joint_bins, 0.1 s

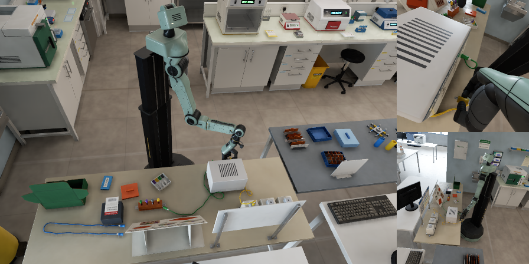R joints -16 12 84 -16 -107 161, 546 54 47, 42 5 -90, -73 -57 -38, 3, tips 25 40 128, 24 69 132, 8 55 75, -13 52 67. Torso joints 821. Base. Camera 893 -1016 1571, -34 56 -75, 82 58 6

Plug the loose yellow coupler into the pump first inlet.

130 130 125 128 128 126 0 128 128 128 128 128 128 128 128 128 128 128 128 128 128 128 128
